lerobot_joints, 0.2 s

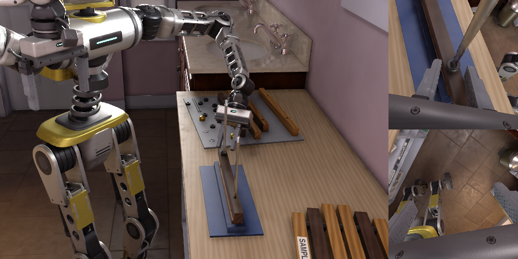R joints -7 124 29 110 -51 95 -147, 336 -322 437, 0 0 -100, 0 -100 0, 110. L joints 64 73 -97 109 -61 33 -68, 389 209 107, 19 -68 -71, -96 -27 0, 34. Torso joints 465. Base. Camera 1054 -799 778, -55 70 -46, 78 62 1
{"right_j1.pos": -6.6, "right_j2.pos": 123.7, "right_j3.pos": 28.9, "right_j4.pos": 110.4, "right_j5.pos": -51.4, "right_j6.pos": 95.0, "right_j7.pos": -147.0, "right_grip.pos": 100, "left_j1.pos": 64.2, "left_j2.pos": 73.2, "left_j3.pos": -96.7, "left_j4.pos": 108.6, "left_j5.pos": -61.3, "left_j6.pos": 32.9, "left_j7.pos": -68.0, "left_grip.pos": 31, "t1.pos": 464.7, "forward.pos": 0.0, "left.pos": 0.0, "turn_left.pos": 0.0}

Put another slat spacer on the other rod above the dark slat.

{"right_j1.pos": -6.6, "right_j2.pos": 123.7, "right_j3.pos": 28.9, "right_j4.pos": 110.5, "right_j5.pos": -51.4, "right_j6.pos": 95.0, "right_j7.pos": -147.0, "right_grip.pos": 100, "left_j1.pos": 62.4, "left_j2.pos": 80.9, "left_j3.pos": -94.6, "left_j4.pos": 110.6, "left_j5.pos": -56.0, "left_j6.pos": 36.0, "left_j7.pos": -75.4, "left_grip.pos": 31, "t1.pos": 464.7, "forward.pos": -0.1, "left.pos": 0.0, "turn_left.pos": 0.0}
